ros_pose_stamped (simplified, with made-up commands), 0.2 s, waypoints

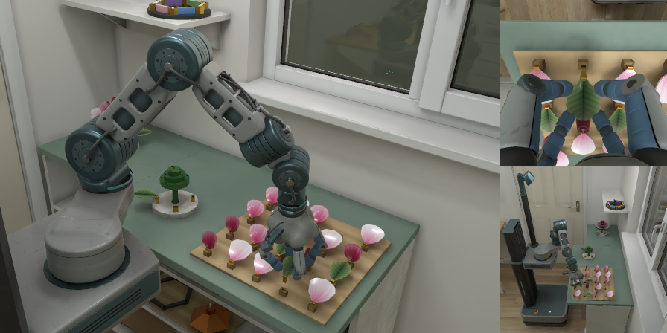R 401 -256 80, 19 0 -98, 69 71 13, 45, tips 0 -33 157, 32 0 158, 0 31 157, -31 0 157. Base. Camera -369 -664 771, 73 51 -47, 59 -81 4
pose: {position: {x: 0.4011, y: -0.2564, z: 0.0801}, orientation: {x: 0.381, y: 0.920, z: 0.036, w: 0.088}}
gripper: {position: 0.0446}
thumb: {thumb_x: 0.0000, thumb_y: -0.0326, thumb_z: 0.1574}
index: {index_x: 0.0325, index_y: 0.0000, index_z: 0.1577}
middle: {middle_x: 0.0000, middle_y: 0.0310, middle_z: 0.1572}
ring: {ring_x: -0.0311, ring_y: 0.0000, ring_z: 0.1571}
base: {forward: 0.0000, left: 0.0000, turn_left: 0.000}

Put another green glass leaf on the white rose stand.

pose: {position: {x: 0.4041, y: -0.2256, z: 0.1352}, orientation: {x: 0.444, y: 0.891, z: 0.033, w: 0.090}}
gripper: {position: 0.0297}
thumb: {thumb_x: 0.0000, thumb_y: -0.0262, thumb_z: 0.1557}
index: {index_x: 0.0219, index_y: 0.0000, index_z: 0.1545}
middle: {middle_x: 0.0000, middle_y: 0.0228, middle_z: 0.1548}
ring: {ring_x: -0.0231, ring_y: 0.0000, ring_z: 0.1547}
base: {forward: 0.0001, left: 0.0000, turn_left: 0.000}
